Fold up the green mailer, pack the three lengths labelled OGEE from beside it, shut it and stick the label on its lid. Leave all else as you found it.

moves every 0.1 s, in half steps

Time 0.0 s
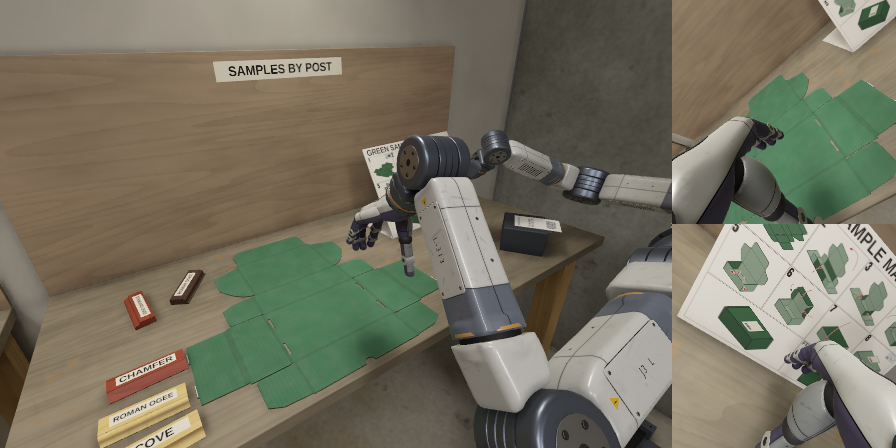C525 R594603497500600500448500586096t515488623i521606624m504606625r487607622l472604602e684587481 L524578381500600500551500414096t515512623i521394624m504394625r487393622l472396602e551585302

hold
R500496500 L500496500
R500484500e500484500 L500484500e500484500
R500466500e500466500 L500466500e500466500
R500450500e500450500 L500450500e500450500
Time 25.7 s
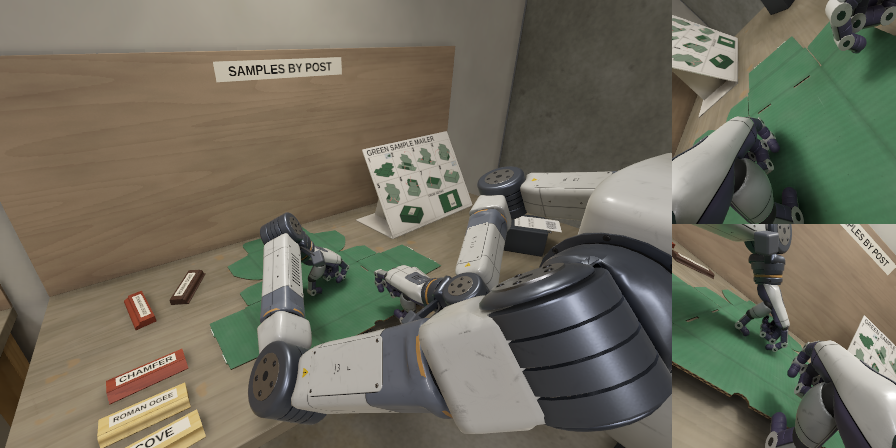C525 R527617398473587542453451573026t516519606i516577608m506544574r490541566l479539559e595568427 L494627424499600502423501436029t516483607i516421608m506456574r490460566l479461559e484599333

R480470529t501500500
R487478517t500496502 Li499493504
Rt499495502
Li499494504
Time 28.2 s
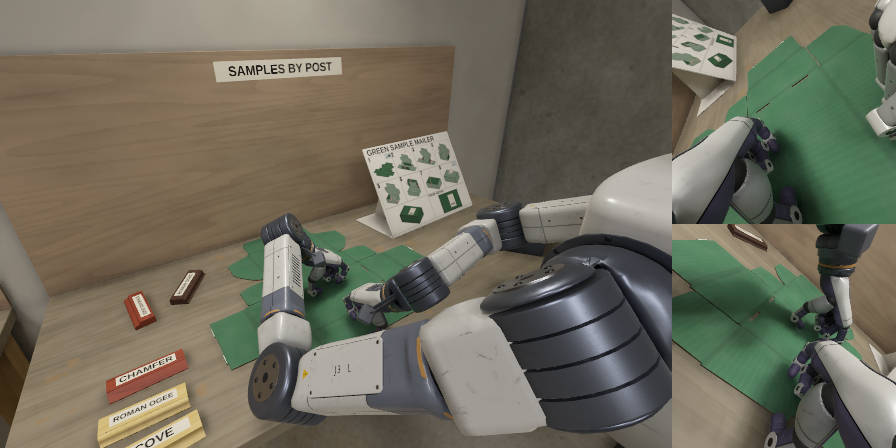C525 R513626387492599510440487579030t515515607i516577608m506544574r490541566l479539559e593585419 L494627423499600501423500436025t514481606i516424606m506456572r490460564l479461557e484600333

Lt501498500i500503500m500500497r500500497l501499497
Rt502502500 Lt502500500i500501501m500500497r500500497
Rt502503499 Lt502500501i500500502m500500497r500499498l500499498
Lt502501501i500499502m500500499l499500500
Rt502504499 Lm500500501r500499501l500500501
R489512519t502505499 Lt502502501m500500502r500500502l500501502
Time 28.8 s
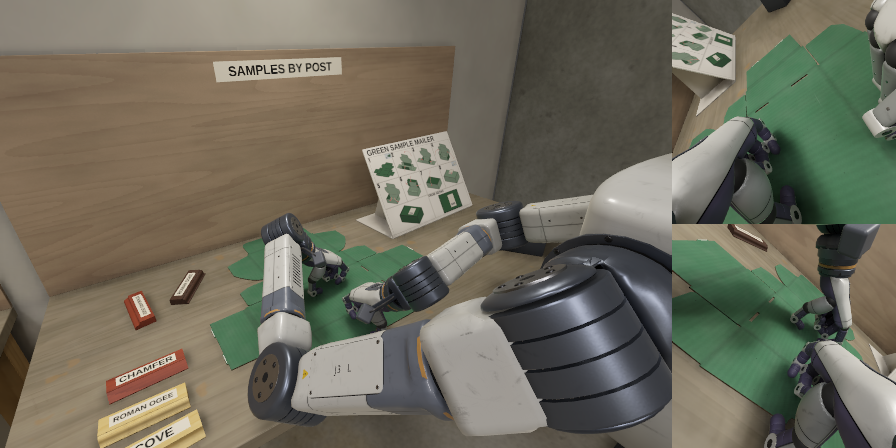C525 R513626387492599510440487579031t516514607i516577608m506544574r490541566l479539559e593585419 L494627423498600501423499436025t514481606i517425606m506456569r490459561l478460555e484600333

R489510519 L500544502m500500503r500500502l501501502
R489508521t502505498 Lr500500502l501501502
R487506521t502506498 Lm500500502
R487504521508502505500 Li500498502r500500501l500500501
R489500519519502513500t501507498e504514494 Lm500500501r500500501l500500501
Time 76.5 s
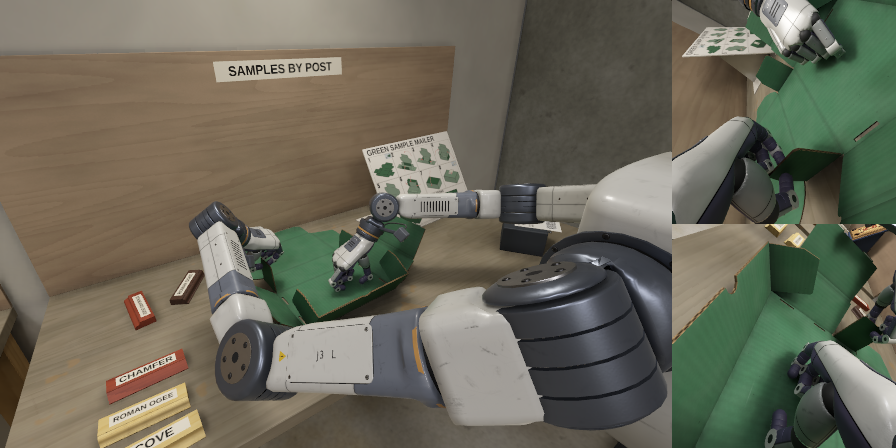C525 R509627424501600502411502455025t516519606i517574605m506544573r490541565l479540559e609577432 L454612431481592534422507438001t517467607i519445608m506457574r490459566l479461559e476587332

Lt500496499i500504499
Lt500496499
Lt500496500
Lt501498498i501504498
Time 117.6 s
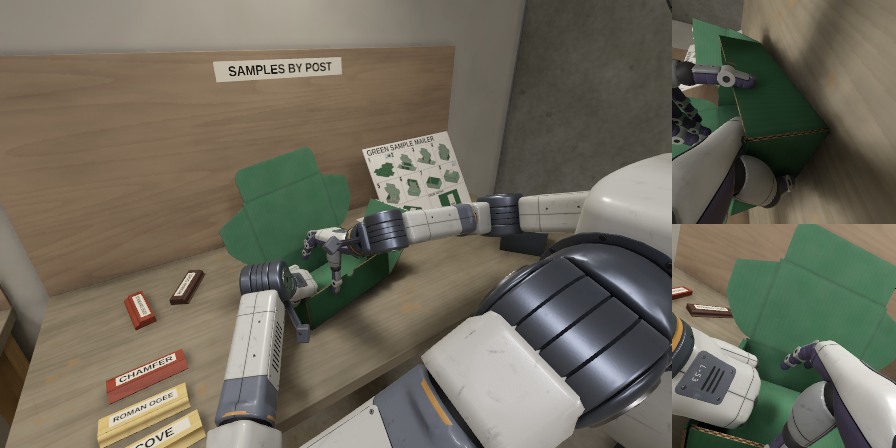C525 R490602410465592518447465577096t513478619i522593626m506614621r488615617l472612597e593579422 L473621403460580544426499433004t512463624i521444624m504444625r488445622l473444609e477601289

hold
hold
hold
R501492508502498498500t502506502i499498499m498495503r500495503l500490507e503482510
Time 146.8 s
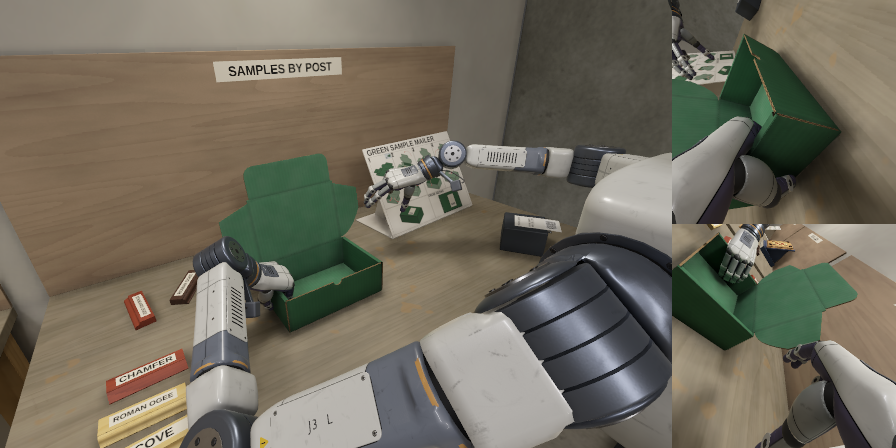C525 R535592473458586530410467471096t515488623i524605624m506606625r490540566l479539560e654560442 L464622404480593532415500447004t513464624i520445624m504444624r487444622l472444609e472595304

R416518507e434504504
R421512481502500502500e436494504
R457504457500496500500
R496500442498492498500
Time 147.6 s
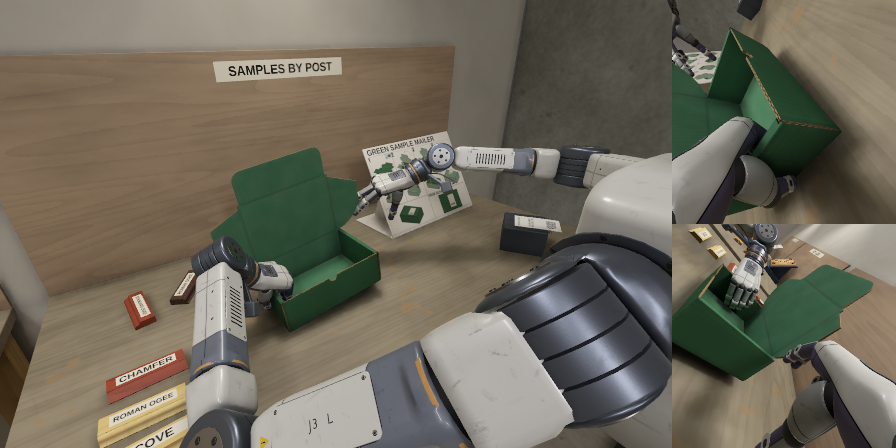C525 R526591457458589516412465468096t515488623i523604624m506606626r490540566l479539560e646559443 L464622404481593532415501447004t514465624i520446623m504446624r487446621l472445609e472595304

R468498432473514488500i500499501m502501500
R462498440475526492500
R459504449477532491500i500502499m502501499
R455506459479536491500i500504499
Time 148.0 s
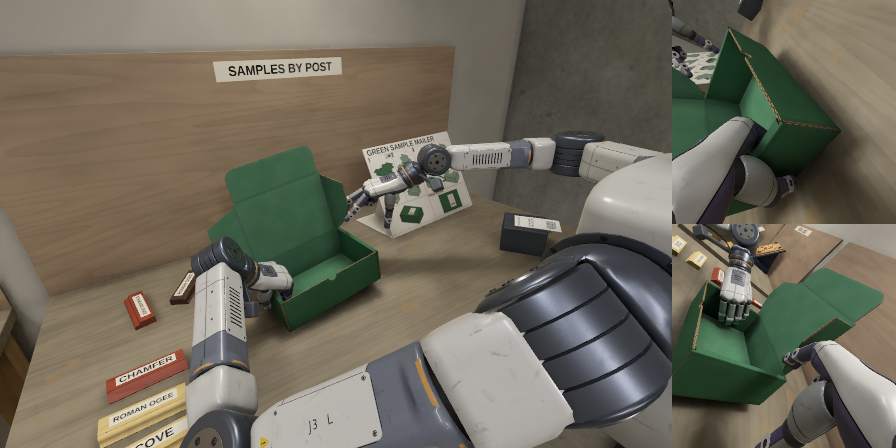C525 R520590446465593508407466488096t515488623i524603625m506604626r490540566l479539560e641552443 L464622404481593532415501447004t514464624i520446623m504446624r487446621l472445609e472595304

R454510469482536493500
R452512475484536495500i499505498m502504499
R453514481486538495500m502505499e445488493
R451512485488538495500i498503499m502506500
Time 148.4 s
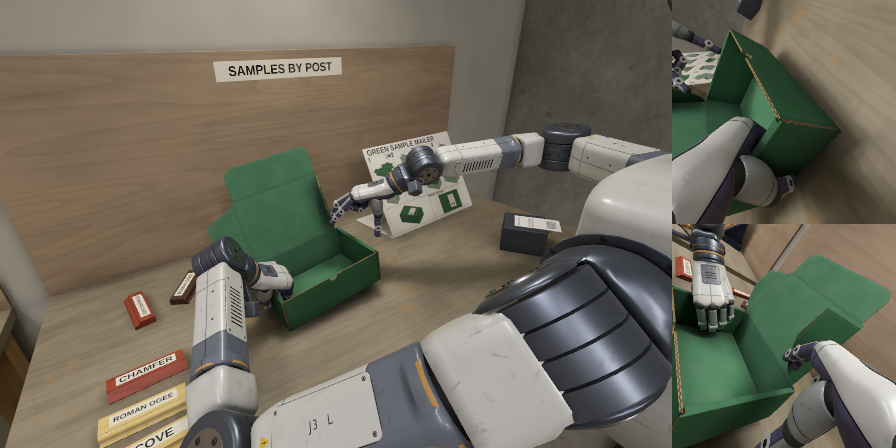C525 R512592441469595506406469515096t515488623i525607624m506603625r490540566l479539560e632548443 L464622404481593532415501447004t514464624i520446623m504446624r487446621l472445609e472595304

R449512493494540496500m502507500
R450510501498540498500i497501499m502507499
R459512513500528498500i498500500
R469512522i500499500
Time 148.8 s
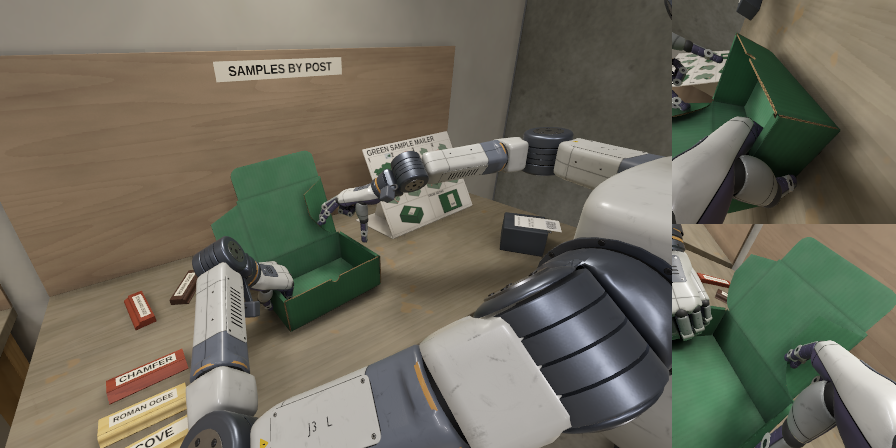C525 R504593441473596510411471535096t515488623i522608623m508606625r490540566l479539560e622549441 L464622404481593532415501447004t513464624i520445623m504445624r487445621l472445609e472596304

R476510530i501498501m500506499
R480510527m499505500
R485508519m498504500
R495506508m497503500
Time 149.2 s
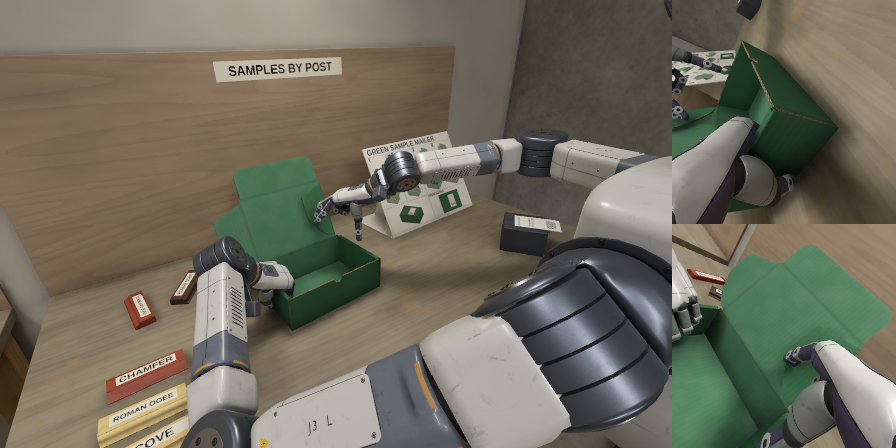C525 R502594444473596510411471535096t515488623i523606624m509609625r490540566l479539560e619550440 L464622405480593532415500447003t513463624i520444624m504444625r487445621l472445609e472596304

R513500491
R533494476m497502499
R559488458m497500499e553488513
R577486449m498499500e567488514
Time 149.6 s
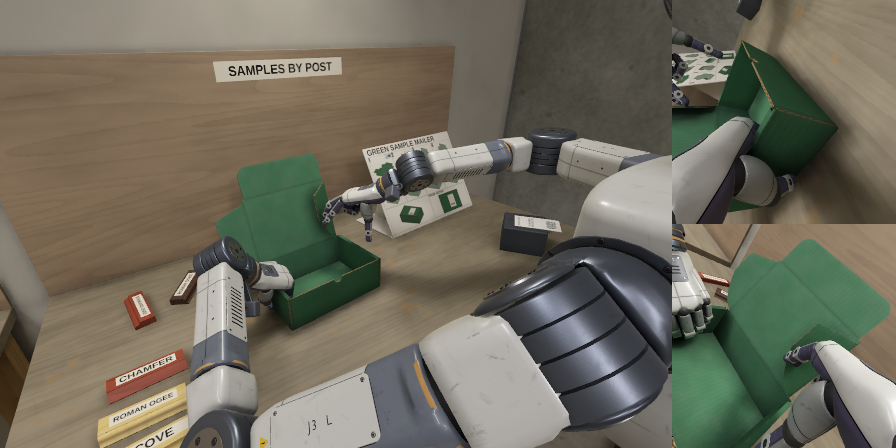C525 R510592439472596511411470535096t515488623i523606624m505609625r490540566l479539560e624549442 L464622405481593532415500447003t513463624i520444624m504444625r487445621l472445609e472595304

R593486448m499499500e581488513
R599490454m501498501e589496510
R606492469498502498500e597494506
R605496481m501498500e602496501
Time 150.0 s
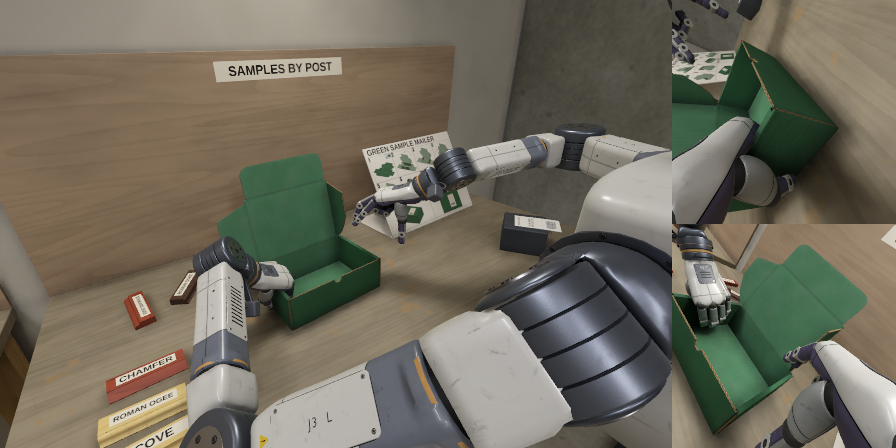C525 R529590430472595511411470536096t515488623i523606624m506607625r490540566l479539560e641548443 L464622405481593532415501447003t513463624i520444624m504444625r487445621l472445609e473595304

R590498498498500498500m501499500e594494496
R569502508e576498493
R539504510e544496493
hold
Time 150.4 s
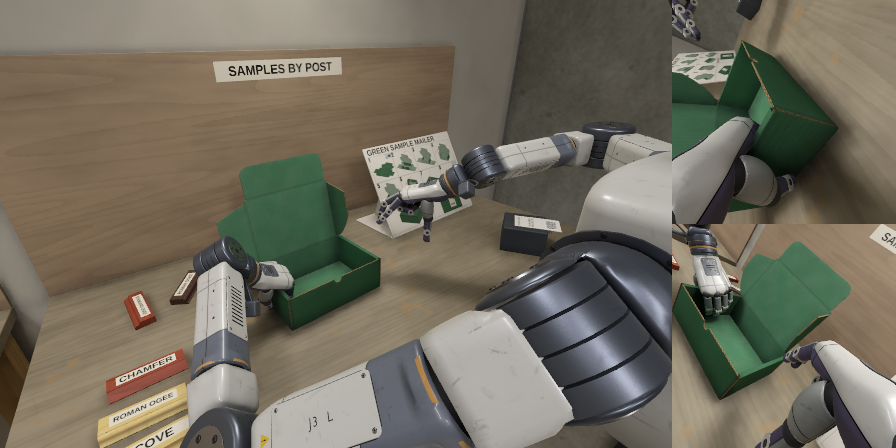C525 R542589430472596511411470536096t515488623i523606624m506607625r490540566l479539560e656547442 L464622405481593532415500447003t513463624i520444624m504444625r487445621l472445609e473594304

R498504502
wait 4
R496502502
hold
hold
L496520500t502487496i500505499m500503499r500502499
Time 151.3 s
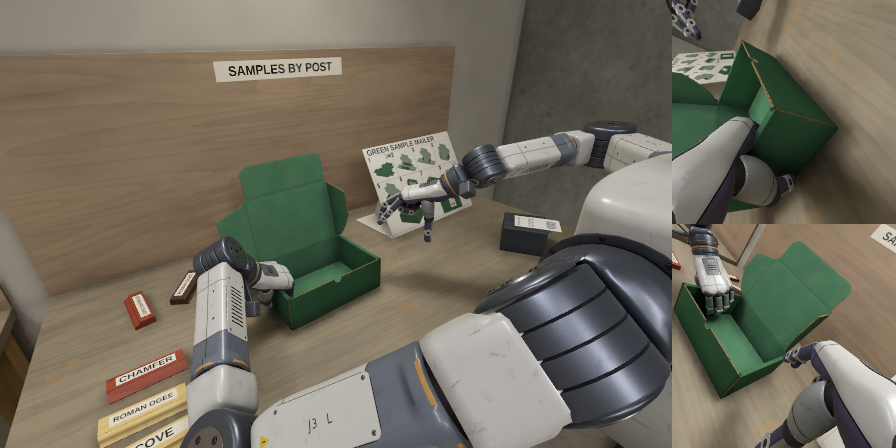C525 R542589430473596510411471536096t515488623i523606624m506607625r490540566l479539560e656547442 L464622405481593532415500447003t513463624i520444624m504444625r487445621l472445609e472595304

L496514500t501500500i500501500m500501500r500501500
L496508500t500502500i500498500m500498500r500498500l500498500
L496500500t500504500i500496500m500496500r500496500l500495500
L496494498t500510500i500487501m500492500r500486501l500489500
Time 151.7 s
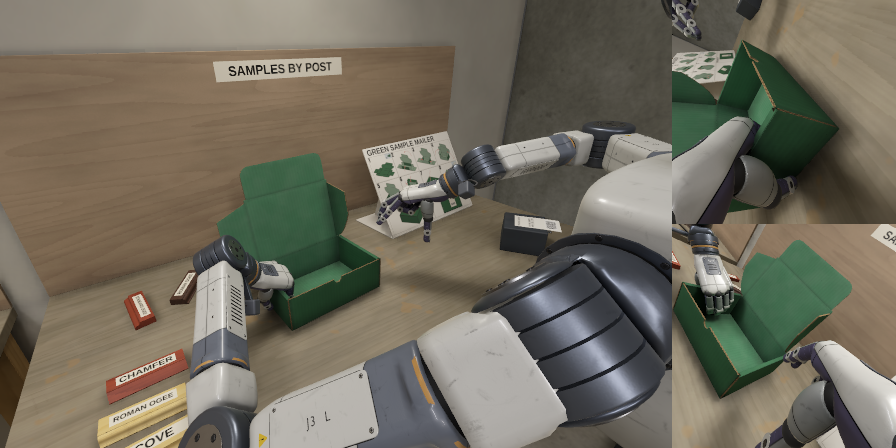C525 R541589430473596510411471536096t515488623i523606624m506607625r490540566l479539560e656547442 L464622405481593531415500447009t514466624i520443624m504442625r487443621l472443609e472595305

L498480498t501523499i500477501m500479500r500476500l500478501
L502444498496500498500t501530500i500469501m500473501r500472500l500468499
L502408498492500495500t501531500i501464499m500469501r500466499l498467494
L493388490490500493500t501523500m500473500r501476500l500481494
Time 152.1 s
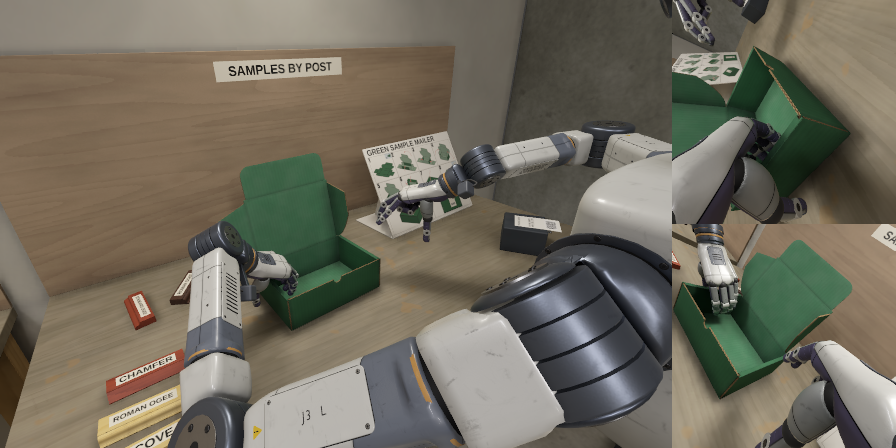C525 R541589430473596510411471536096t515488623i523606624m506607625r490540566l479539560e656547442 L464613404482594528415500447073t514497625i520406626m504413626r487409623l472408608e470591307

L482394475488502493500t501514498m500481499r501484499l500488494
R500500500 L463418448488502493500t500507498
L447446425488502493500
L434478408488500493500
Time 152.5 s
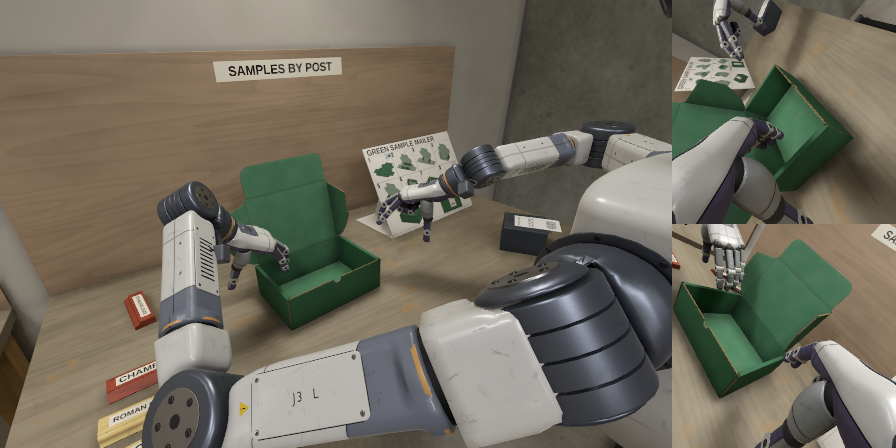C525 R541589431473596510411471536096t515488623i523606624m506607625r490540566l479539560e656547442 L458596396487597521415500448096t515512623i521394624m504394625r488393622l472396602e466582307

L432498404490502493500
L432512404490502493500
L434516404490502493500
L434518404488500493500
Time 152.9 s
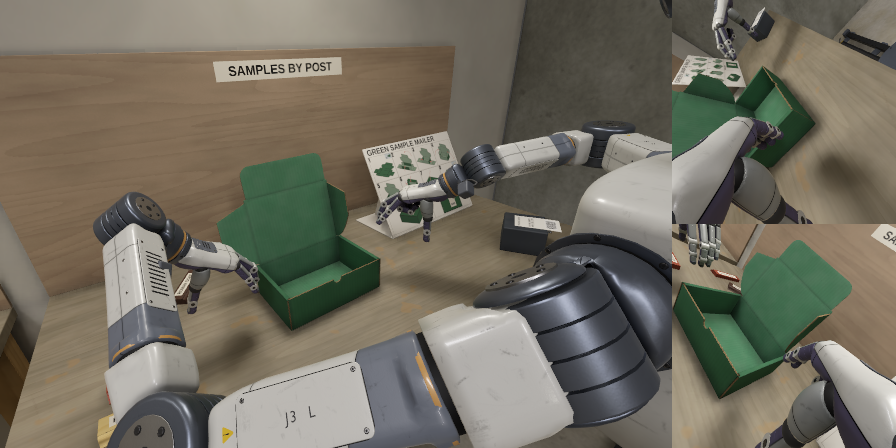C525 R541589431473596510411471536096t515488623i523606624m506607625r490540566l479539560e656547442 L445597378492599514414500449096t515512623i521394624m504394625r488393622l472396602e465579298

L434518402488500493500
L434520404488502495500e494466462
L434518404488502495500e494460464
L432518404488502495500e494464476
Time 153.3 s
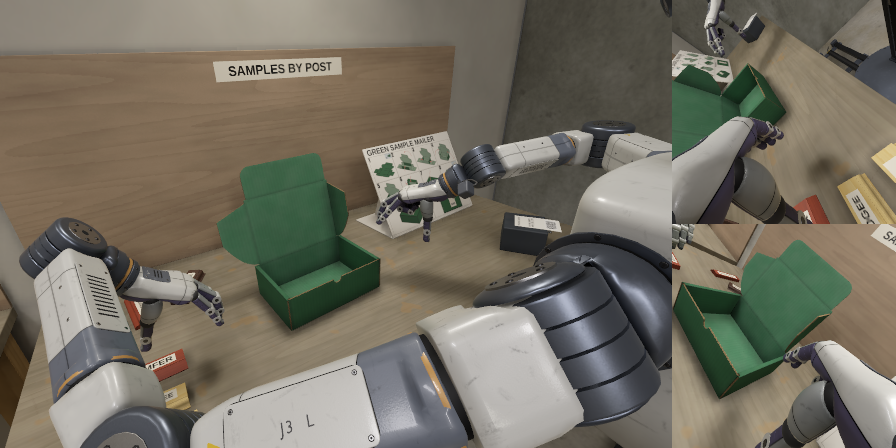C525 R541589431473596510411471536096t515488623i523606624m506607625r490540566l479539560e656547442 L432601359496600507414500449096t515512623i521394624m504394625r488393622l472396602e463573290

L436524406490500493500e495474486
L447550423492500495500e497486492
L460574442492500497500e500498498
L478584469
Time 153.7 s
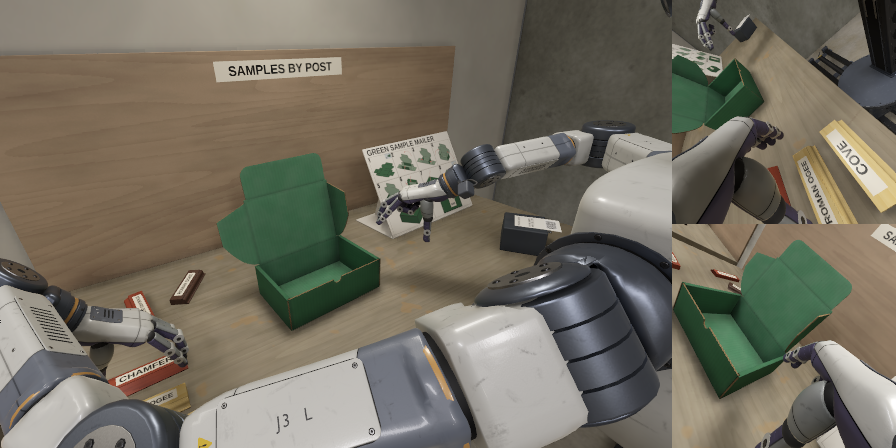C525 R541589430473596510411471536096t515488623i523606624m506607625r490540566l479539560e656547442 L422609344500600501414501450096t515512623i521394624m504394625r488393622l472396602e463570288

L491572489
L500544500
hold
R500500500
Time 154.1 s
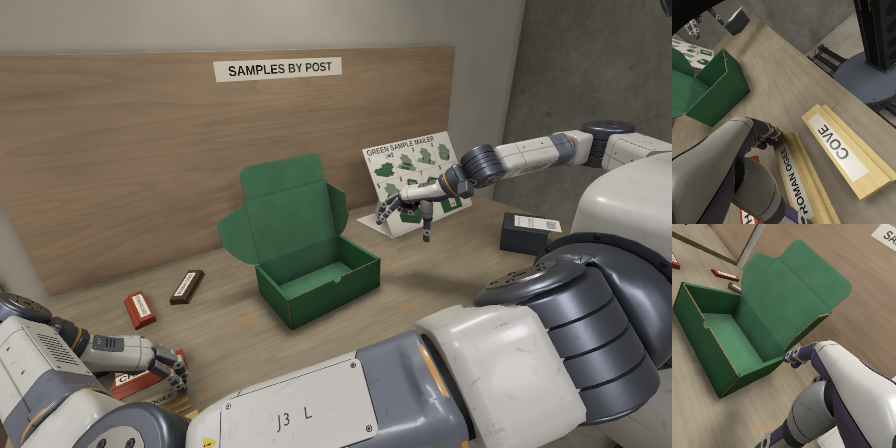C525 R541589431473596510411471536096t515488623i523606624m506607625r490540566l479539560e656547442 L420619342500600500414500450096t515512623i521394624m504394625r488393622l472396602e463572289

hold
hold
hold
Ll500501501
Lt500501500i500498500
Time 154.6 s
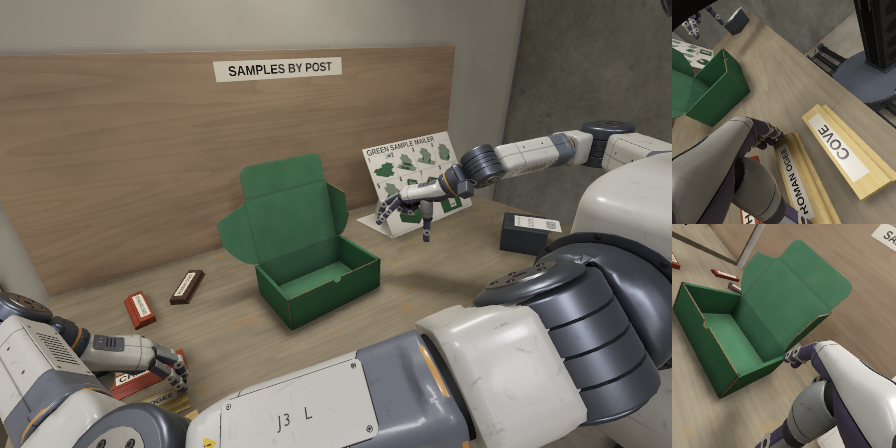C525 R541589431473596510411471536096t515488623i523606624m506607625r490540566l479539560e656547442 L420618342500600500414500450096t515513623i521394624m504394625r488393622l472396602e463572289

Lt501507497i500491496m500495497r500498499l501500500
Lt498514493i500485492m500486492r500492495l500495497
Lt500518487i500481486m500484489r500483489l499487490
Lt500516487i500485487m500485489r500482487l498484487
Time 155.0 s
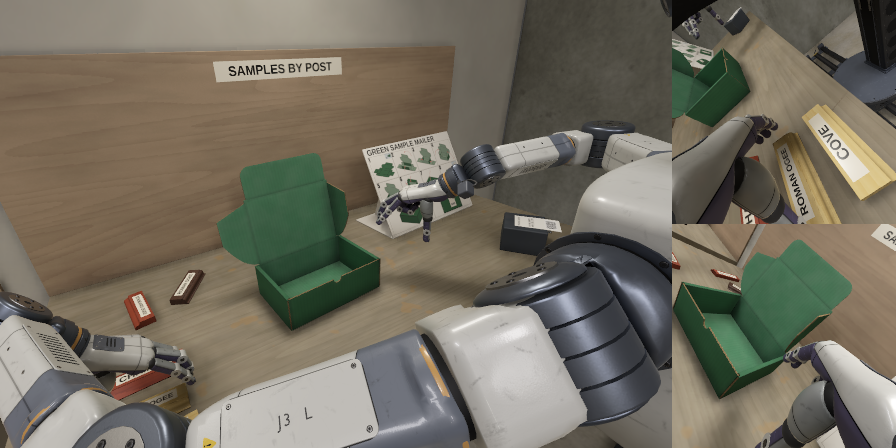C525 R541589431473596510411471536096t515488623i523606624m506607625r490540566l479539560e656547442 L420618342500600500414500450096t514530613i521376613m504379616r488381614l472388597e463572289

Lt502510491m500491492l498485485
Lt499504496i500496496m500493494r500492494
Lt500501498r500495496l499494493
Lt500499500i500501501m501500500r500499500l500499499
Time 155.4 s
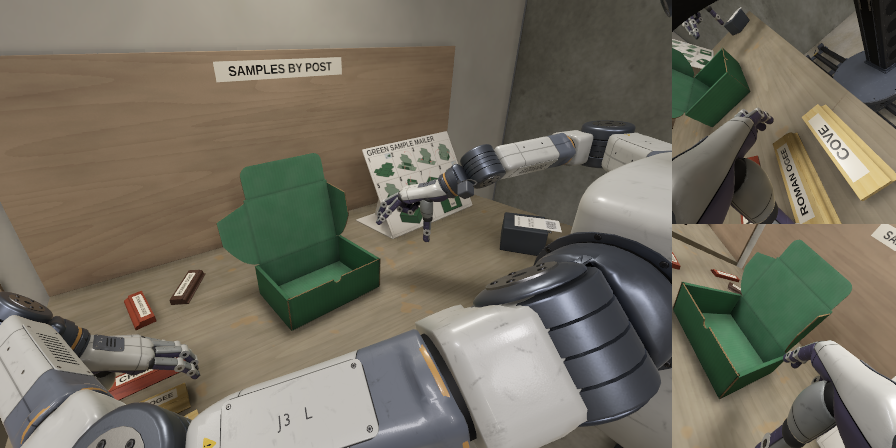C525 R541589431473596510411471536096t515488623i523606624m506607625r490540566l479539560e656547442 L420618342500600500414500450096t515536606i521370607m504370608r488370605l470377586e463572289

L500516500t501492508i500512510m500511510r500513510l502512511
L498538498t500488510r500513510l502511511
L498544498i500512509m500512509r500514509l501510509
L498528498t500492504i500512507m500512507r500506504
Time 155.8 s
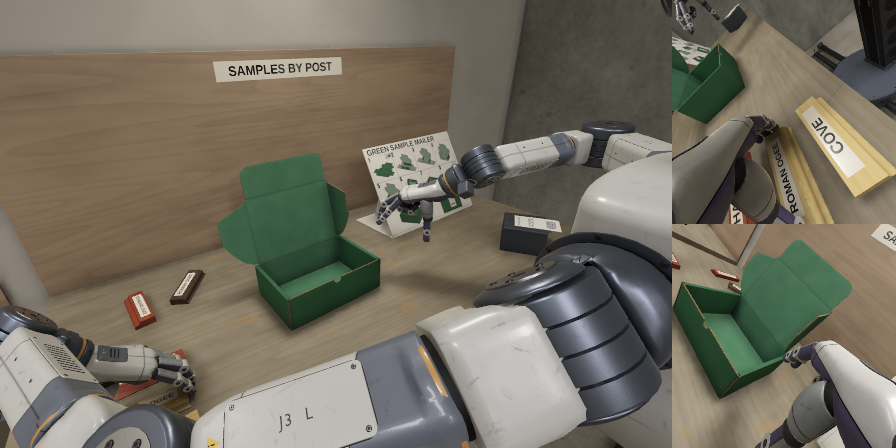C525 R541589431473596510411471536096t515488623i523606624m506607625r490540566l479539560e656547442 L420624342500600500414500450096t515527615i521382617m504383619r488385617l472389597e464574290

Lt500499502i500501500m500503502r500505503l500504503
Lt500496501i500505501m500502499l500502501
Lt500485506i500509503m500503499
Lt501477508i499514505m500507500
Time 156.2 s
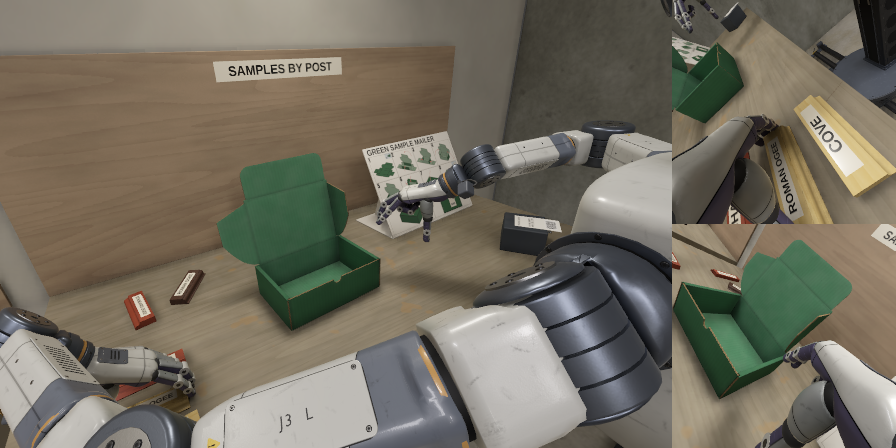C525 R541589431473596510411471536096t515488623i523606624m506607625r490540566l479539560e656547442 L420624342500600500414500450096t516524616i521383617m504383619r488388619l472392599e464574290

Lt500480508i499515506m500508502
Lt500477507i499521508m500513504r500504503l500503503
L500488502t500477507
L500464502
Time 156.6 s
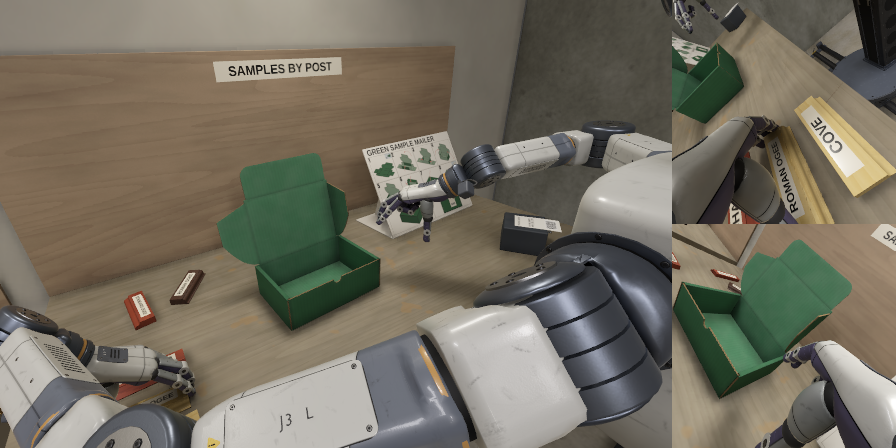C525 R541589431473596510411471536096t515488623i523606624m506607625r490540566l479539560e656547442 L420623342500600500414500450096t516524617i521383618m503383620r488391621l472394601e464574290

L505428512
L509400521
L517390541500498500500
L524400563500496500500t498477507i500520507m501512503e490472527
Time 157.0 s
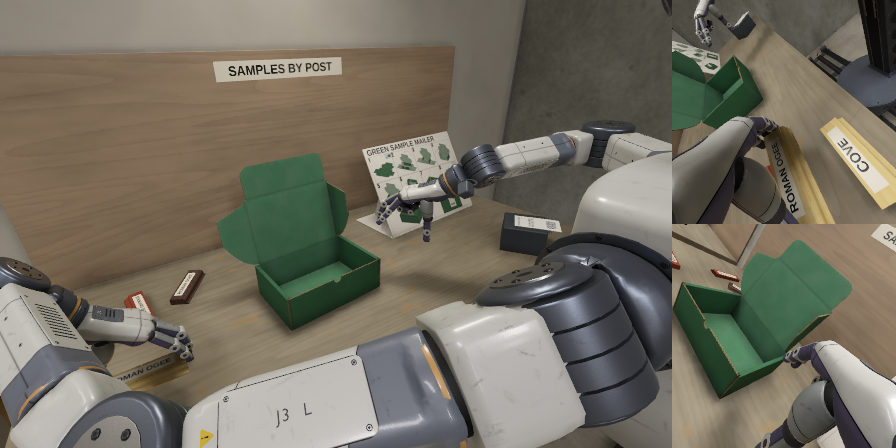C525 R541589430473596510411471536096t515488623i523606624m506607625r490540566l479539560e656547442 L422605347500600500414500449096t516524617i521383618m503384620r488392621l472395602e462570291

L534428586500496498500e490476539
L539456602500496498500e493484549
L543478611
L546488615502496500500
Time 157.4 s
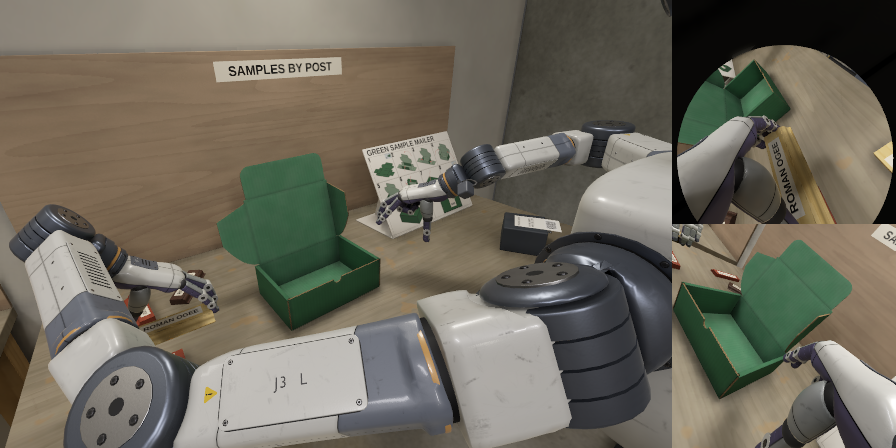C525 R541589431473596510411471536096t515488623i523606624m506607625r490540566l479539560e656547442 L430597366500600499415500447096t516524617i522383618m504384620r488392621l472395602e461567300

L552492615
L557492613502496500500
L567494604
L578496593500496500500
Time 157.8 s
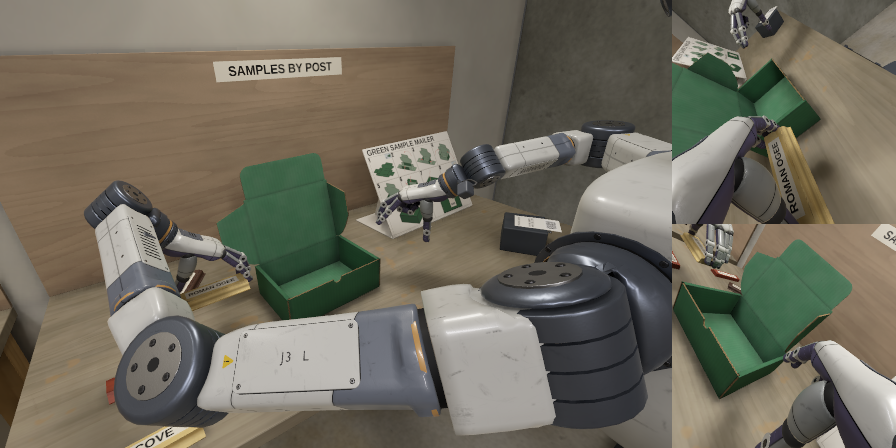C525 R541589431473596510411471536096t515488623i523606624m506607625r490540566l479539560e656547442 L442596387500600500416500445096t516524617i522383618m504384620r488392621l472395602e463569312

L590500584
L597500578500496500500
L601500576e510516531
L601498574502496500500
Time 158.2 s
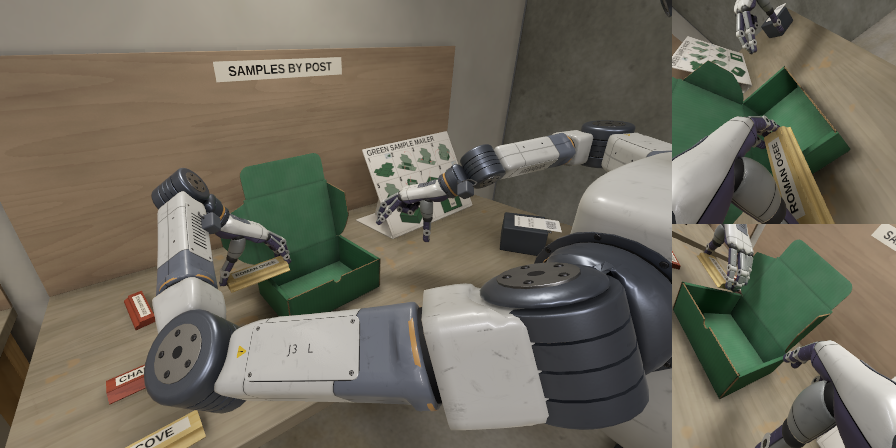C525 R541589431473596510411471536096t515488623i523606624m506607625r490540566l479539560e656547442 L461596402500600500417500444096t516524617i522383618m504384620r488392621l472395602e465573319

L599500574
L599502574
L593518572500498500500
L585536569
